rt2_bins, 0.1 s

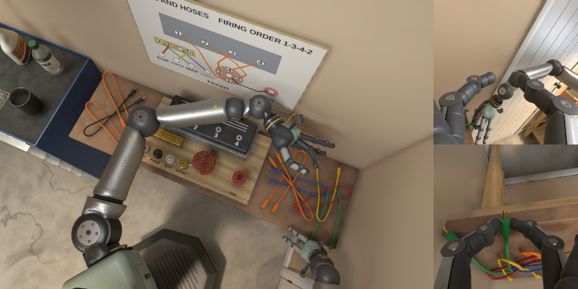R 669 -148 17, 25 19 -95, -55 83 2, 6, tips 0 -13 144, 23 95 135, 0 11 146, -23 96 134. L 690 90 438, 9 -99 4, -92 -7 38, 26, tips 0 23 145, 23 -103 129, 0 -21 147, -23 -102 129. Base. Camera 361 48 1309, 14 26 -96, 87 -50 0

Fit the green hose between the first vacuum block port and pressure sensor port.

0 128 129 132 128 128 128 255 128 128 128 128 125 129 128 128 128 128 126 129 132 123 129 117 122 123 202 128 128 128 128 128 128 128 128 128 128 128 128 128 128 128
